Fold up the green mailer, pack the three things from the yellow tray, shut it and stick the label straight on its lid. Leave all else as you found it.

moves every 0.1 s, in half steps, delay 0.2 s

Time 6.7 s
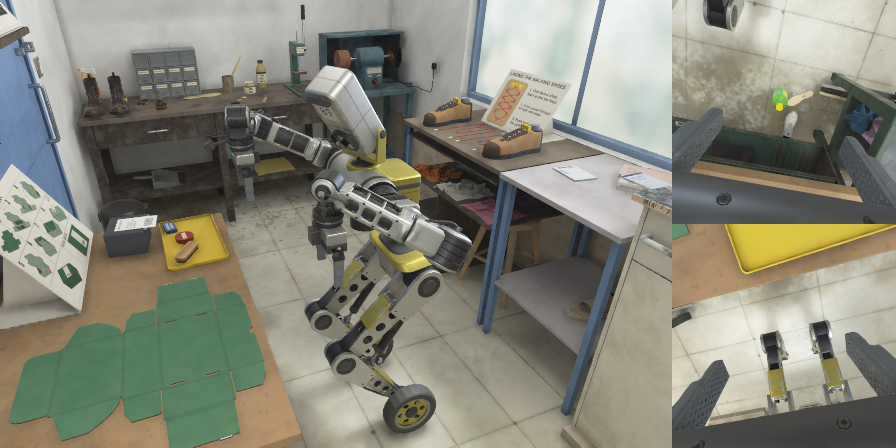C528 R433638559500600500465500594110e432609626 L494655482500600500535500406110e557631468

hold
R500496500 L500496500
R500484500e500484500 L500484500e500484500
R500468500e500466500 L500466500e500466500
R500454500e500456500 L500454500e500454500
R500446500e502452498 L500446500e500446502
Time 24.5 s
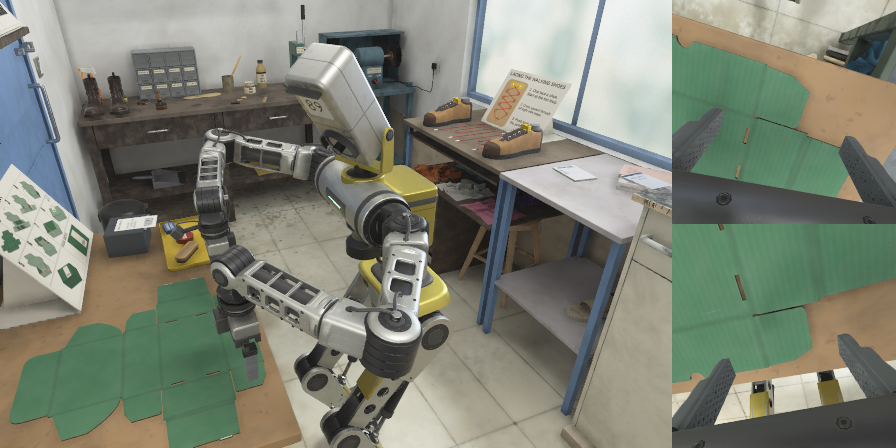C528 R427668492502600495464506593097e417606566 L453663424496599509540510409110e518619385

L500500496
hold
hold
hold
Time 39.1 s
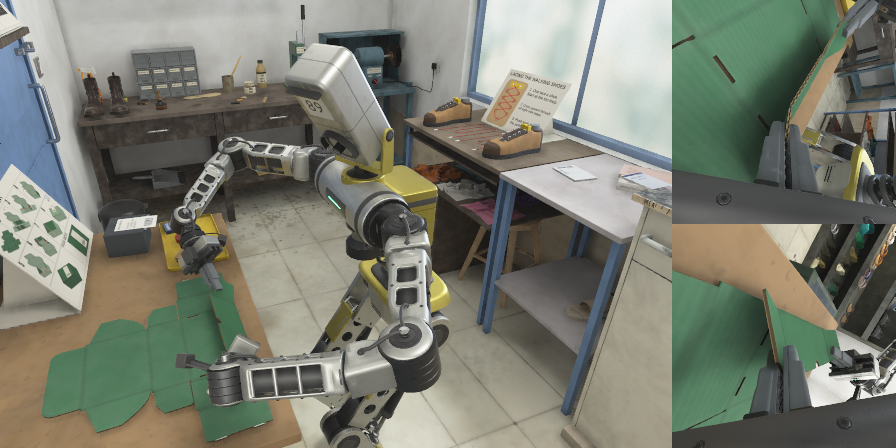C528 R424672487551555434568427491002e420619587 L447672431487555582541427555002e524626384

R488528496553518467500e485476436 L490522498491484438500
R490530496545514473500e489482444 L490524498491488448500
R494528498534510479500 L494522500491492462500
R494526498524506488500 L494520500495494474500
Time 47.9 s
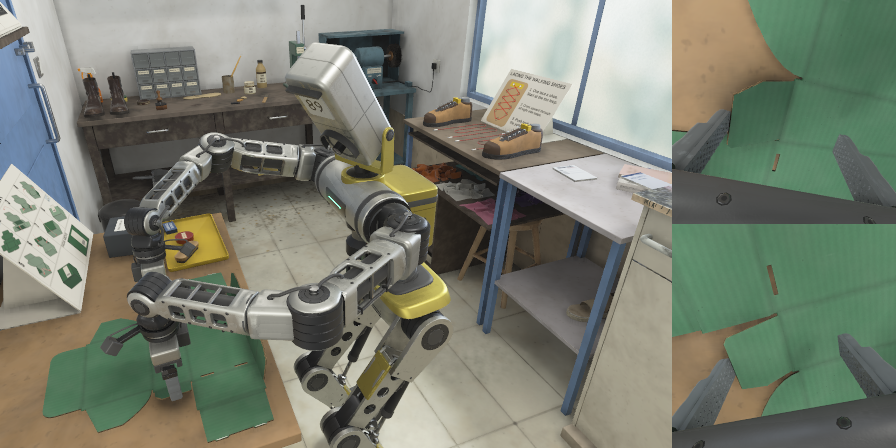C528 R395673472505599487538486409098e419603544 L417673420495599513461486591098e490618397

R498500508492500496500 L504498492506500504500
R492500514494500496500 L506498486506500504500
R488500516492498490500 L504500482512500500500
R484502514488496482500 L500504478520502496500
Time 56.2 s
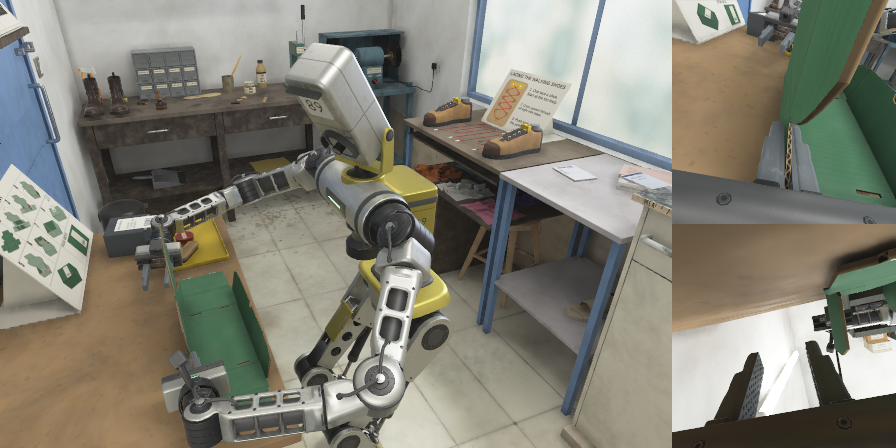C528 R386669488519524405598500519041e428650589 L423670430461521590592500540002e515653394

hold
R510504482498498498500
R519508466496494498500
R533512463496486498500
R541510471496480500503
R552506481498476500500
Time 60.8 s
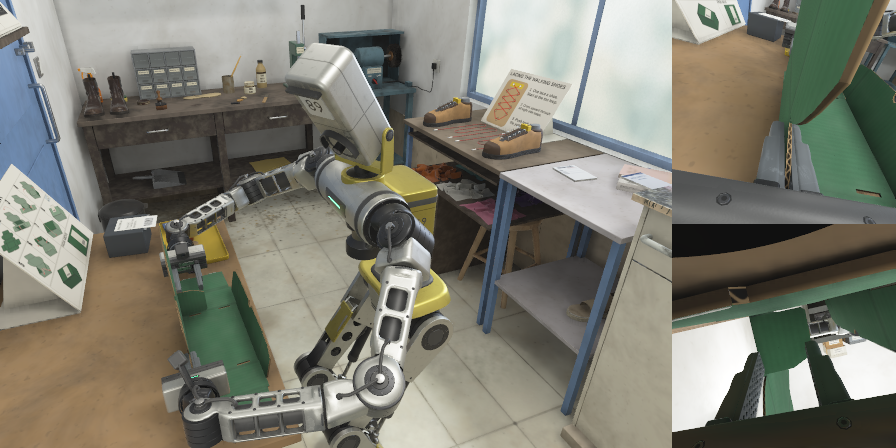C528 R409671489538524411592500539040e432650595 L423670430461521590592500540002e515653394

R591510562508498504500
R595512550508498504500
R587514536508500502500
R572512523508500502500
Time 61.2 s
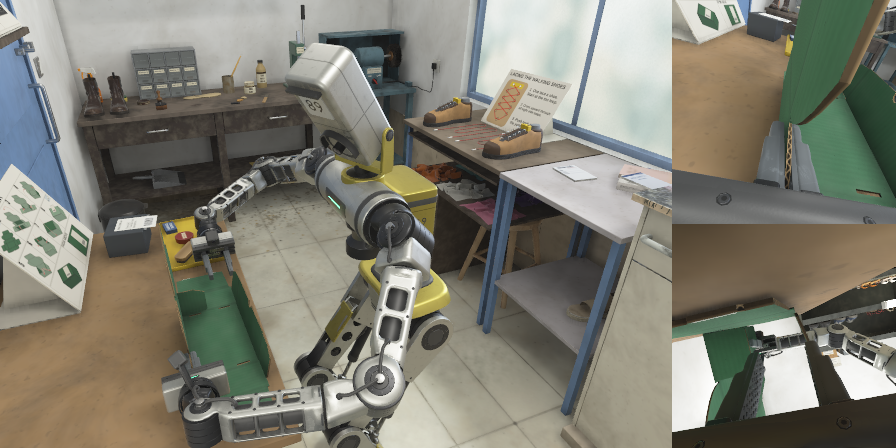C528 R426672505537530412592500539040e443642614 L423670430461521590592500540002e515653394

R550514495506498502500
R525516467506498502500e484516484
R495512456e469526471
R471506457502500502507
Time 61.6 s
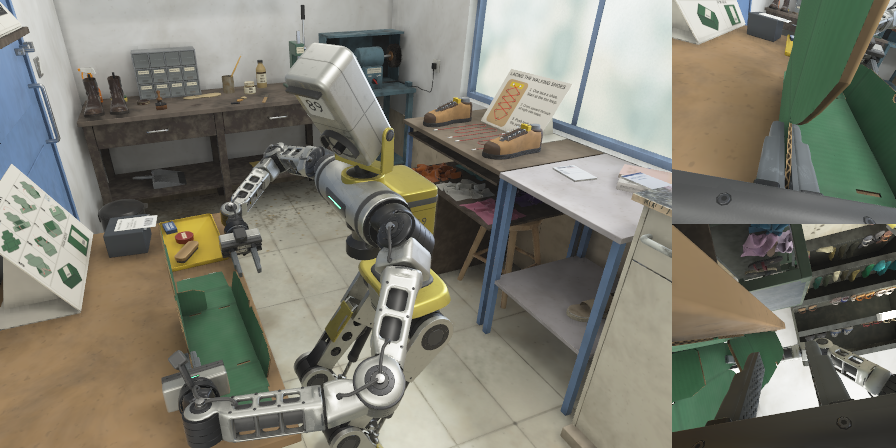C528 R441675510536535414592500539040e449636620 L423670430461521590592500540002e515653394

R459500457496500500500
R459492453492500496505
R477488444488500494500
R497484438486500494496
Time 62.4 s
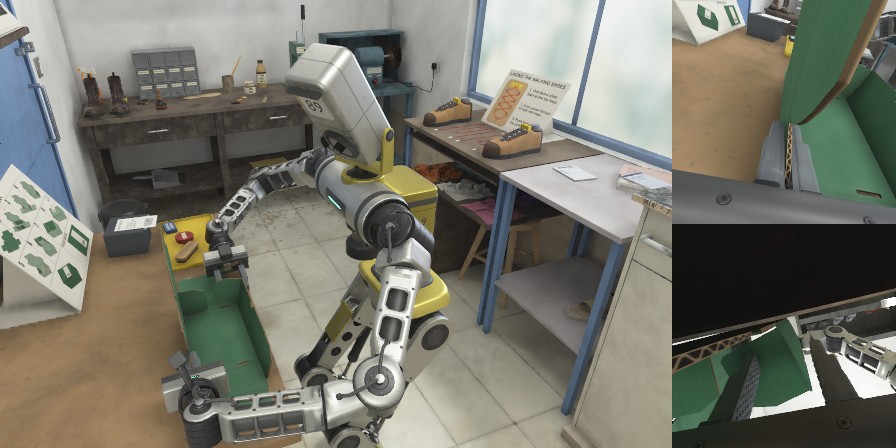C528 R435674488538526411592500540048e438650604 L423670430461521590592500540002e515653394

R508496476498500498500
R498498488
hold
hold
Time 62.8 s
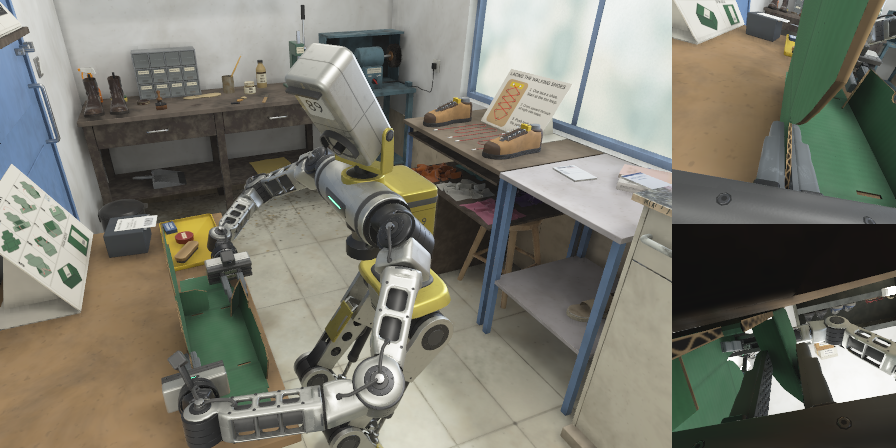C528 R439672479539521410592500540024e436654598 L423670430462521590592500539002e515653394

R500500500498500500490
hold
R500500500500500500497
hold
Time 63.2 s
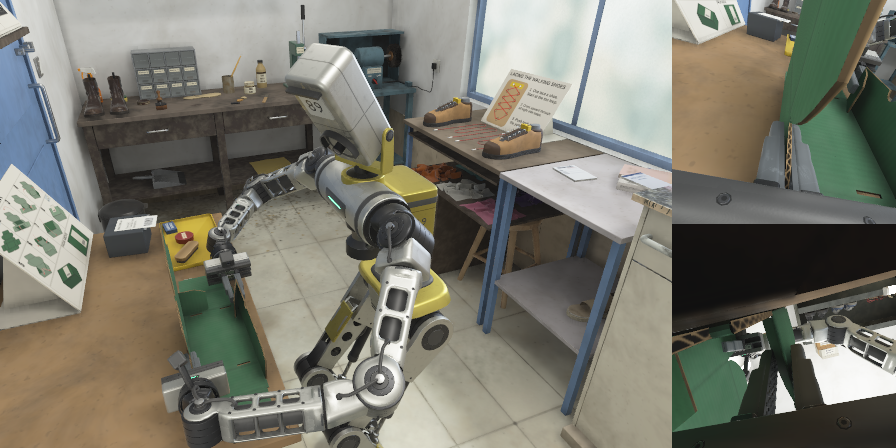C528 R438672479538520410592500539014e436654598 L423670430461521590592500540002e515653394

hold
R500502500
hold
hold
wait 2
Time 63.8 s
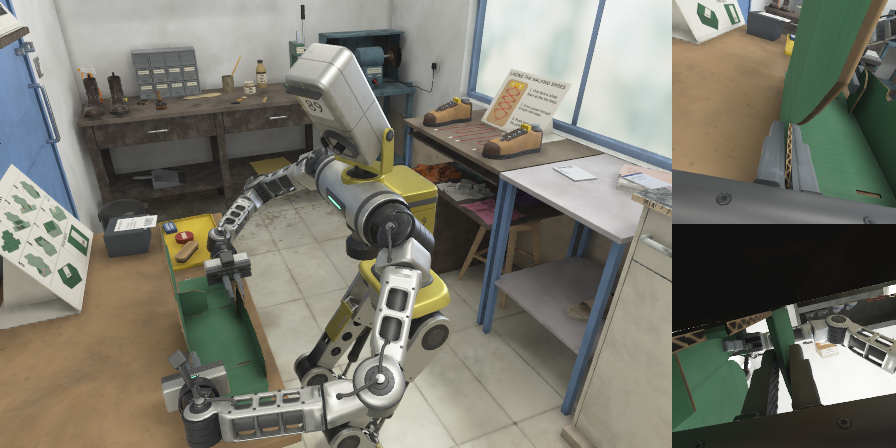C528 R438672479538521410592500539012e436654598 L423670430461522590592500540002e515653394

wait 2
R504500502500500500523
R506500506500500500533
R502500512
R492500518500500500535
R487500528
R483500540
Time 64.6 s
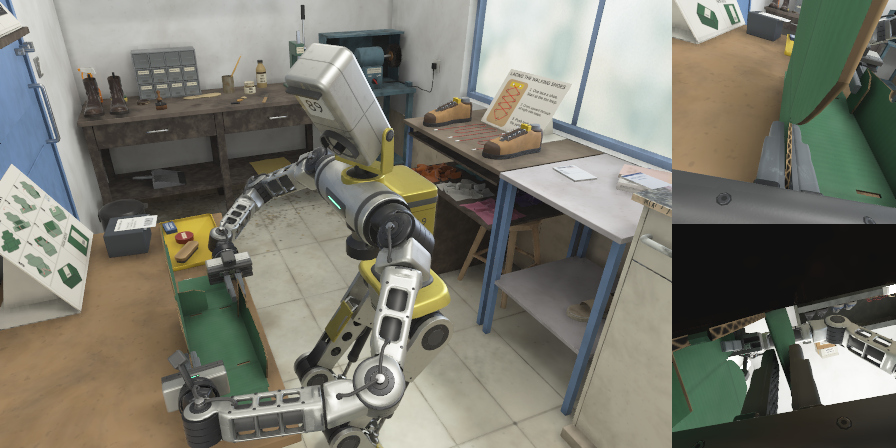C528 R439672480538521410592500539012e436654599 L423670430461522590592499540002e515653394

R481496548
R481494546502498502500
R485490530506490518500
R490486512513482534500
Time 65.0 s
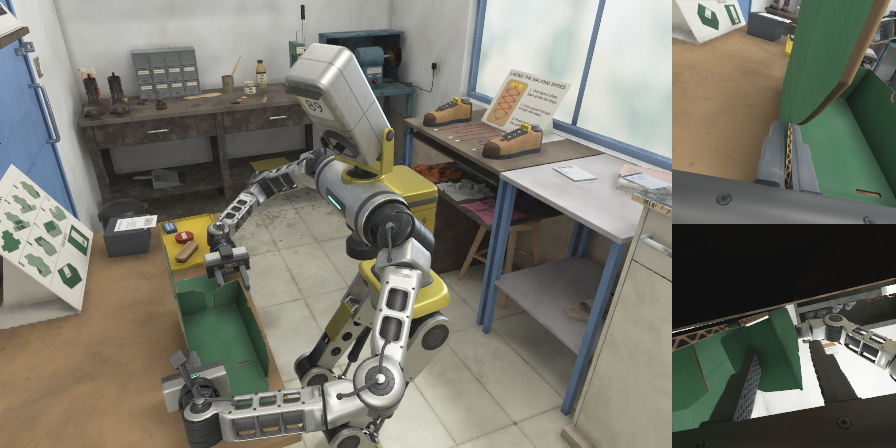C528 R435671488538521410592500539047e439652605 L423670430461521590592499540002e515653394

R490482502519476548500
R488480502523472556497
R484480504525472559500
R484480504525472559500e461454469
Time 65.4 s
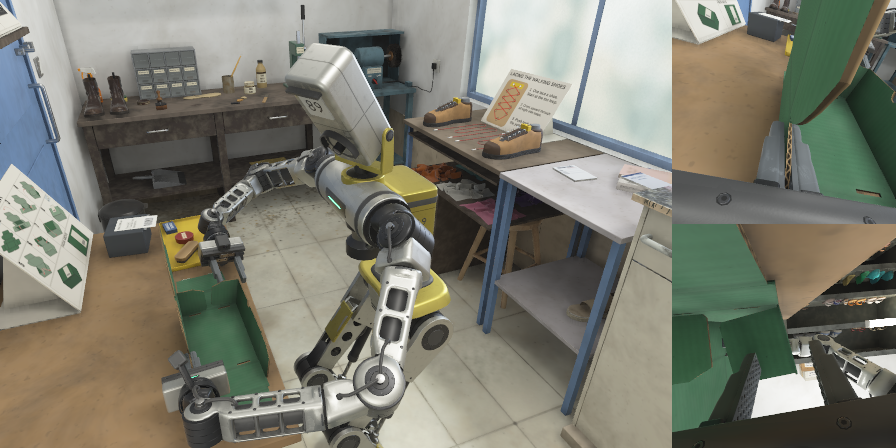C528 R433669492542537417585516550047e436646605 L423670430461521590592499540002e515653394

R482478504525472559500e463456467
R480476504523470560497e465456461
R478476504523470558500
R480476502525470557500
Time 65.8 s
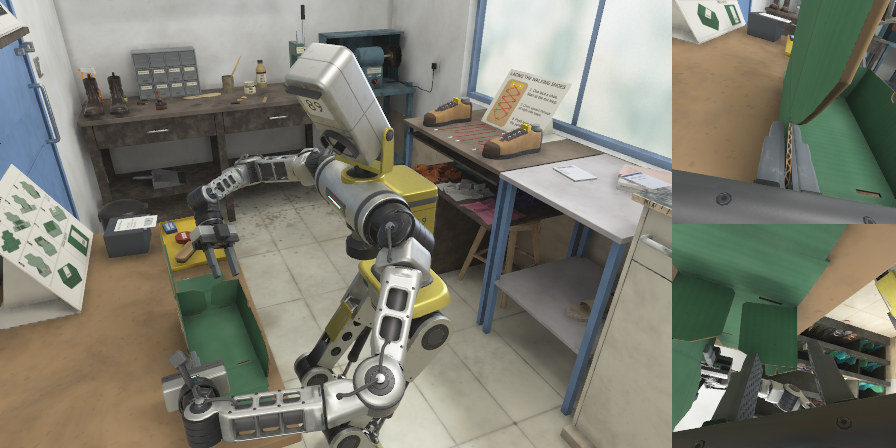C528 R429664493534568435560538571044e428636598 L423670430461521590592500540002e515653394

R482484494525472559500
R484494484523472560497
R488500476523470560500
R489502472523470560500
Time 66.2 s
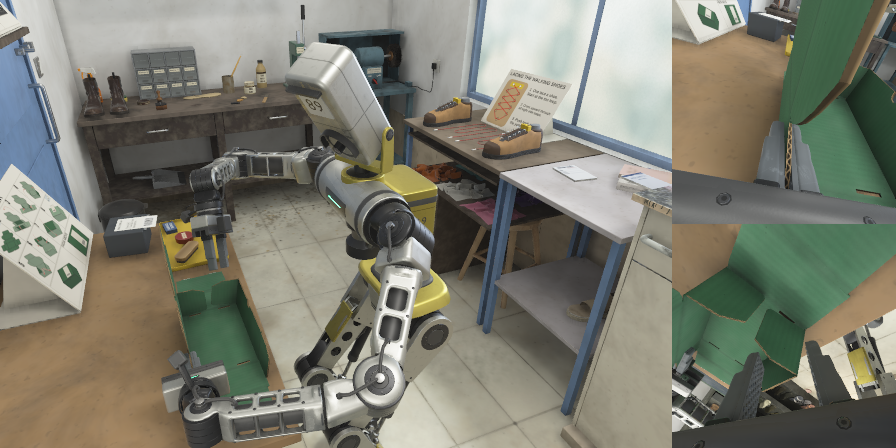C528 R425660493512588454525542587041e421628588 L423670430461521590592500540002e515653394

R487502470525472559500
R487502470523472558497
R489500468523472558500
R489504470523472556497
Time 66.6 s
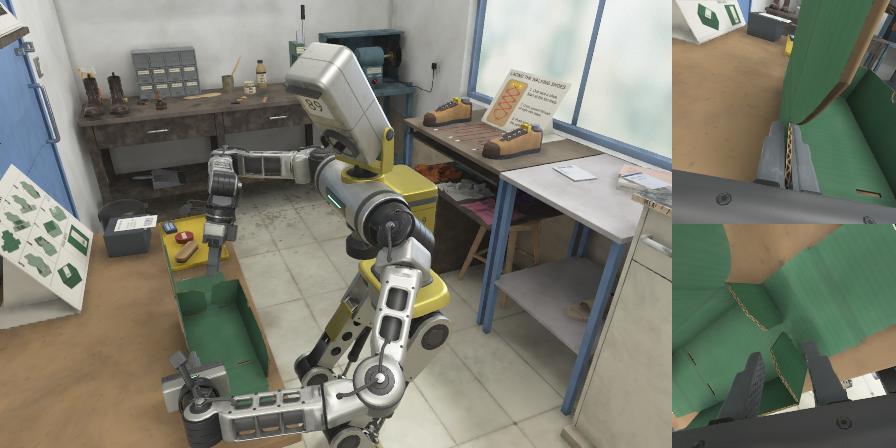C528 R422660488480593469488529595038e416621573 L423670430461521590592500540002e515653394

R492528476517478544500
R494556484511486528500
R496570492504494512500
R496566496500498504496
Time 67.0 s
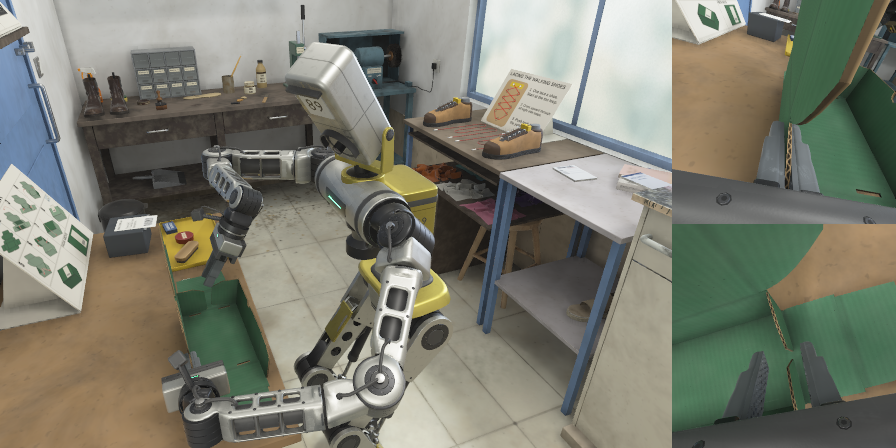C528 R420662481450583476463504593032e415617559 L423670430461521590592500540002e515653394

R492548498500500500500
R486530496500500500494
R484516492
R482510492500500500494
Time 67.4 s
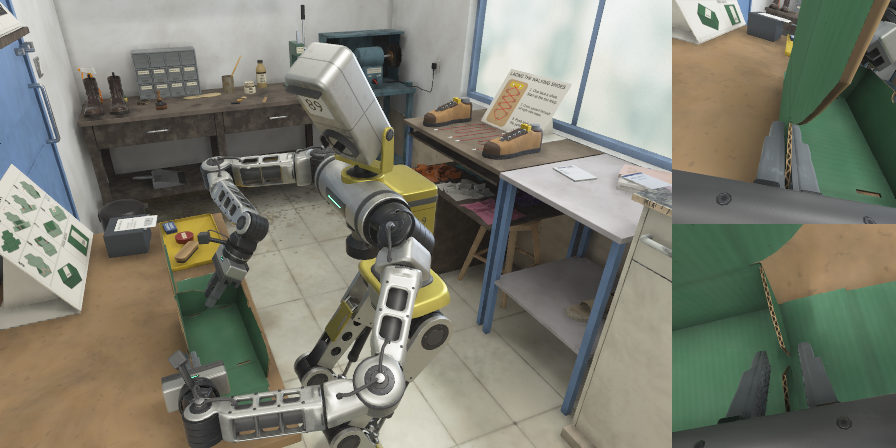C528 R418675480446581477460500592028e415623557 L423670430461521590592500540002e515653394

R482506492
R484504492
hold
hold
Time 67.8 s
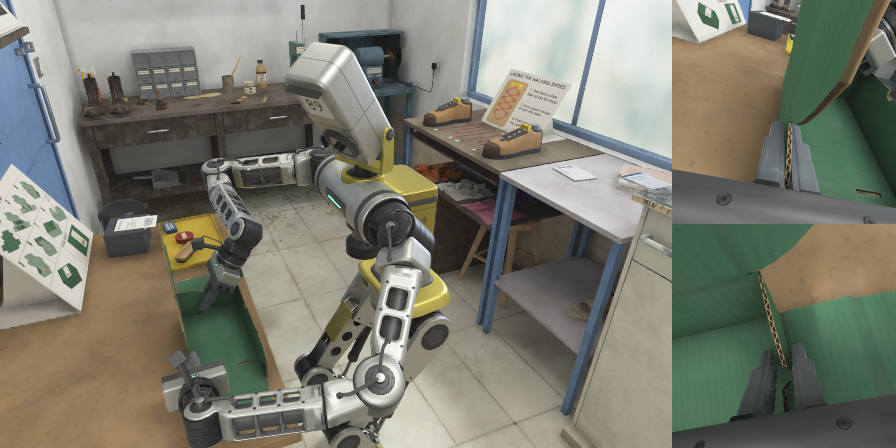C528 R415678479446581477460500592016e415624557 L423670430461522589592500540002e515653394

R500500500
hold
R500500500500500500484
hold
hold
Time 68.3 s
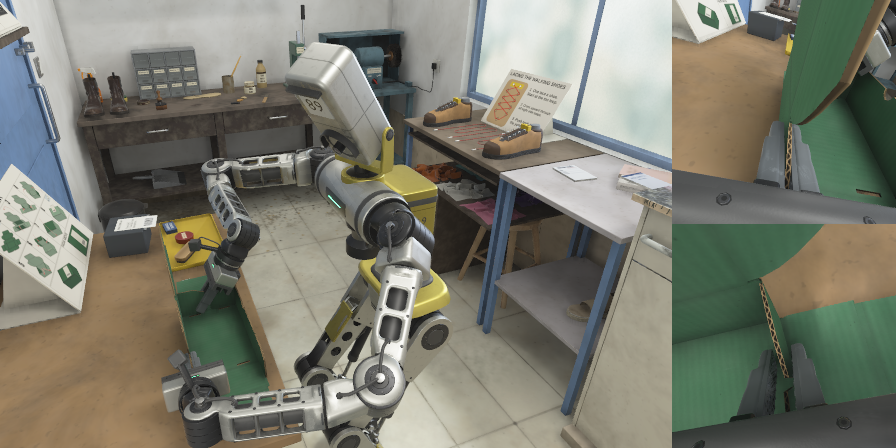C528 R414678478446581477460500592016e415624557 L423670430461522589592500540002e515653394

hold
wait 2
L500500500502500502515
L500500502502500502513
L502500500
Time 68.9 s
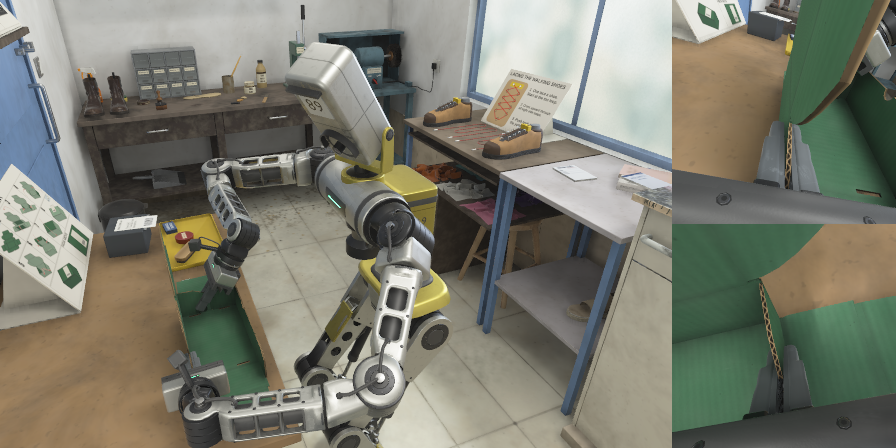C528 R414678478446581477460500592003e415624557 L423670430461522590592500540002e515653394

L506498490500500500504
L511498474500500500512
L519498454
L527498437500500500506
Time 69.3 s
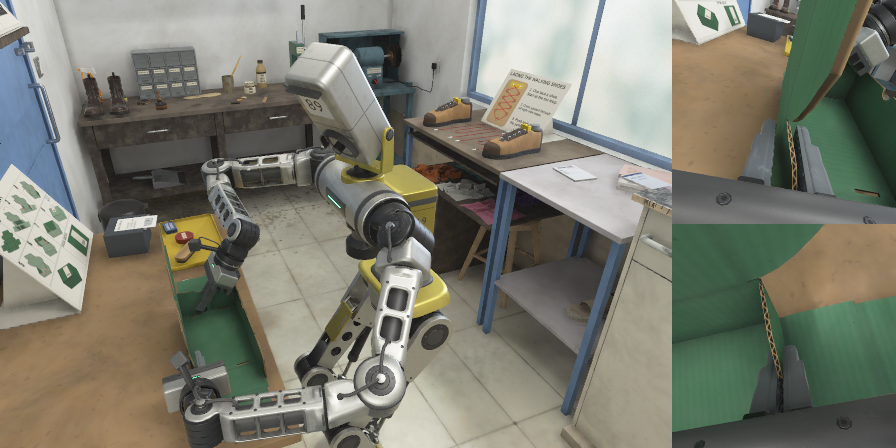C528 R414678478446581477460500592003e415624557 L424670430461521590592500540019e516653394

L530498425
L524496423498498500504
L497496430498486498500
L469496443496474498500
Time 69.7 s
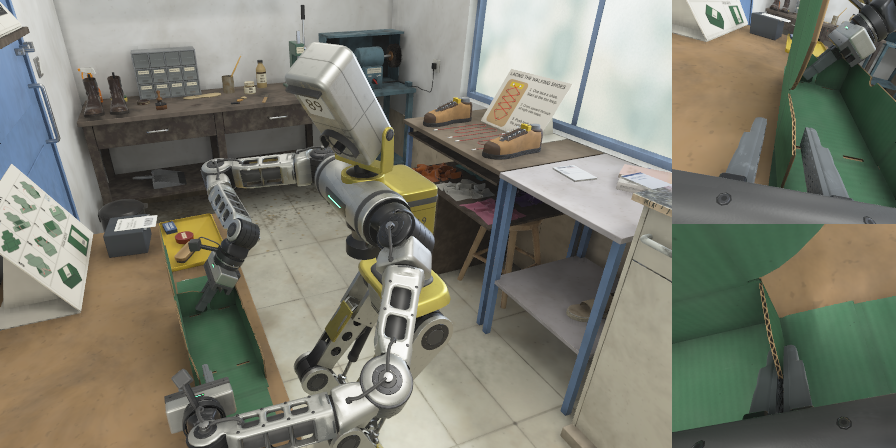C528 R414678478446581477460500592003e415624557 L429670417461521590592500540033e518651392

L461498459496472498500
L467500471496478498500e502490494
L480502484498486498500
L492500494500494500503
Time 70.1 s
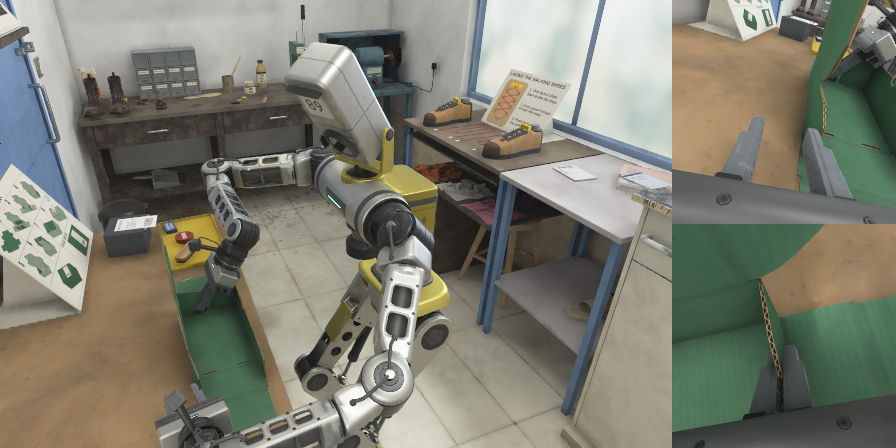C528 R414678478446581477460500592003e415624557 L425669405448523582585500553037e518649391

hold
hold
hold
hold
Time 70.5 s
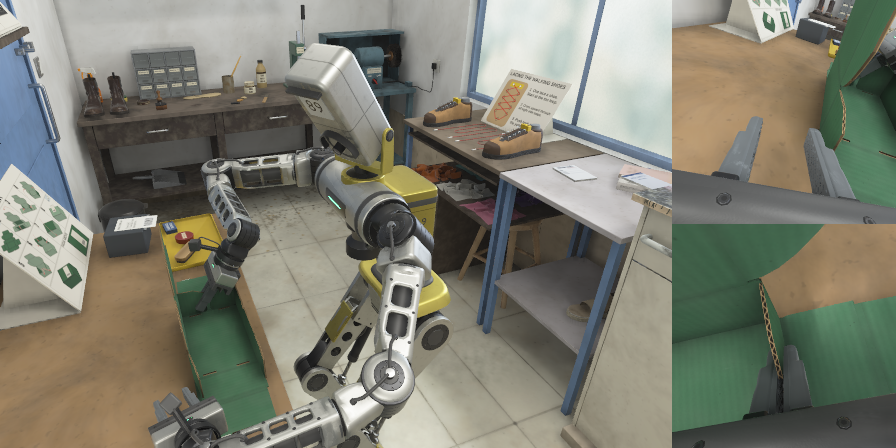C528 R414678478446581477460500592003e415625557 L423669402444524579581500558040e518648391

L494504518502502500500
L489510538502506502500
L495512550504512504500
L507510550504518502503
L523506552502524500500
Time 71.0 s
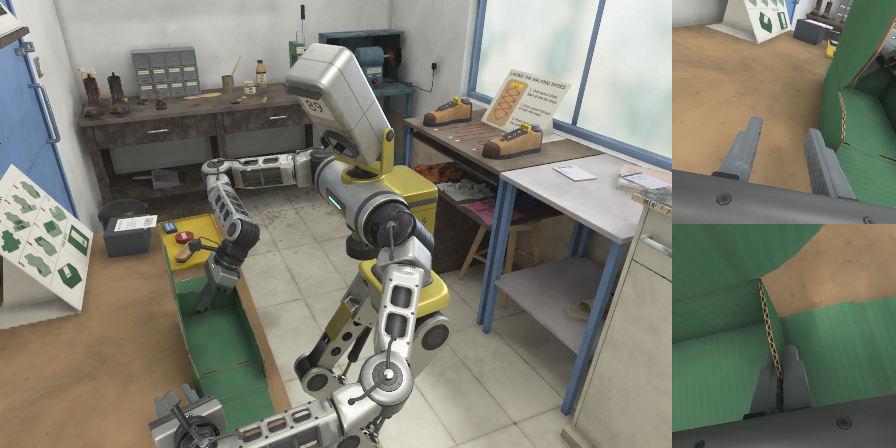C528 R414678478446581477460500592003e415625557 L421671408446523581583500556040e517650392

L529502553500526500500
L523500556500516500500
L511500560500506500500
L495500560
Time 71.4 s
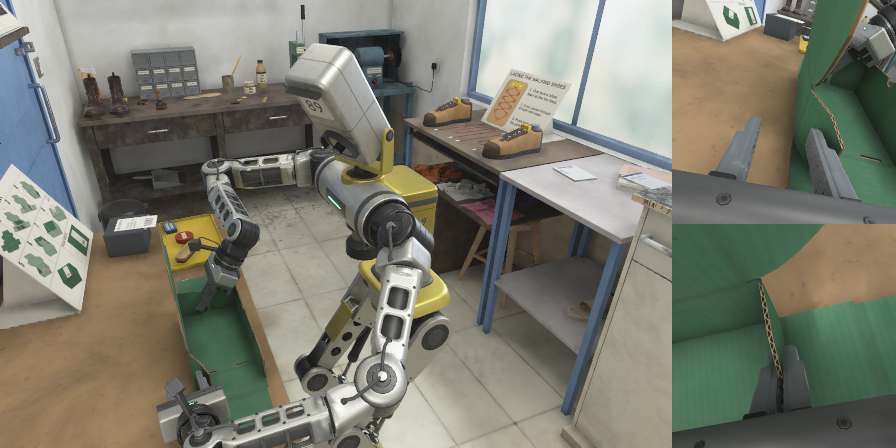C528 R414678478446581477460500592003e415625557 L425672417458521588590500543043e516651393

L485500558500500500495
R498500500500502500500 L481500550
L483500536
L488500518
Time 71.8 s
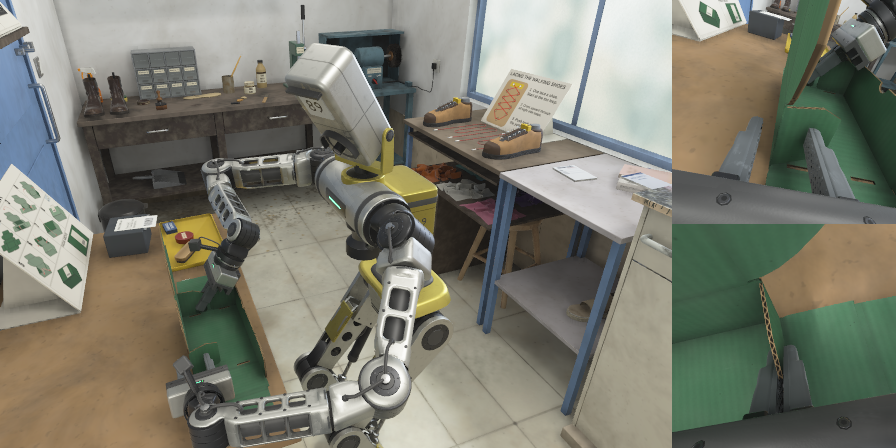C528 R414678478446581477460500592003e415625557 L425672430460521589591500541038e518653393

hold
hold
L500500500500500500486
L498500500
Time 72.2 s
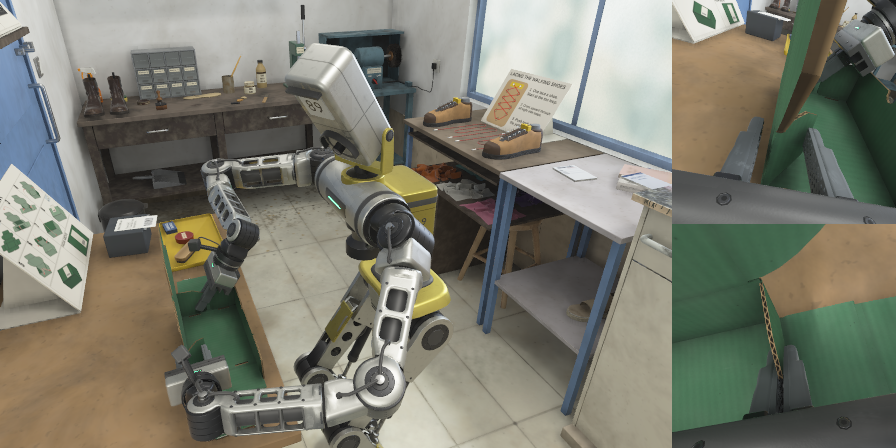C528 R413678478446581477461500592003e415625557 L423672435461521589591500540038e516654394

hold
L498500500500500500497
L500500500500500500488
L498500498
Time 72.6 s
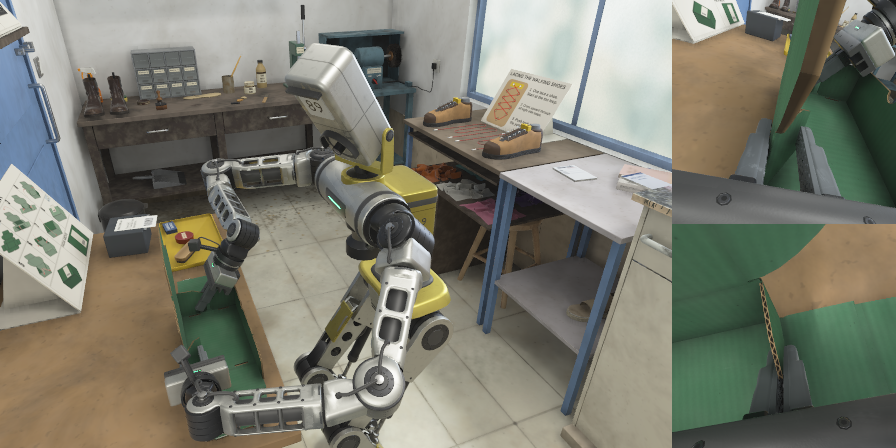C528 R413678478446581477461500592003e415625557 L423672435461521589592500540025e516654394

hold
hold
hold
hold
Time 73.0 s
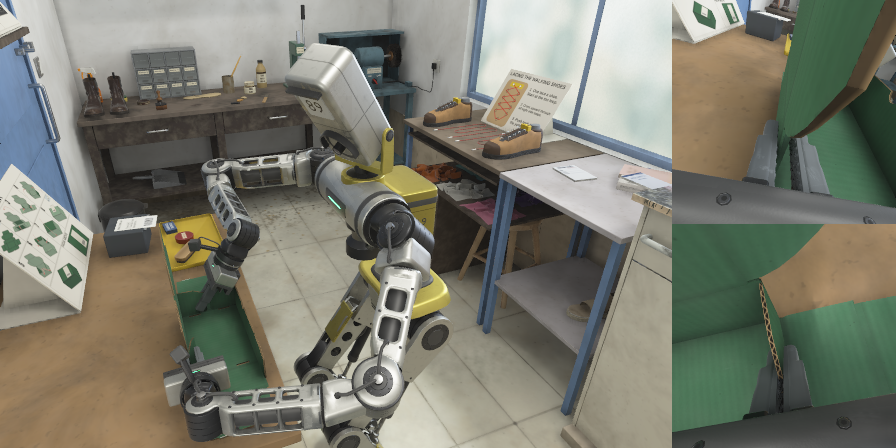C528 R414678478446581477460500592003e415625557 L422672434461521590592500540013e515654394

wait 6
L498500498500500500516
L500500496500500500526
L506500492
L514500486
L517500474
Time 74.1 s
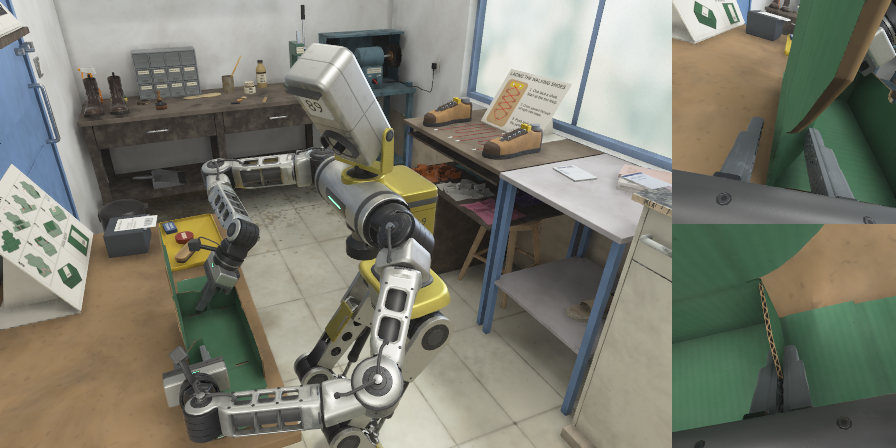C528 R413678478446581477461500592003e415625557 L422672434461521590592500540039e515654394

L517498462500500500503
L517496454
L521494452
L539494459
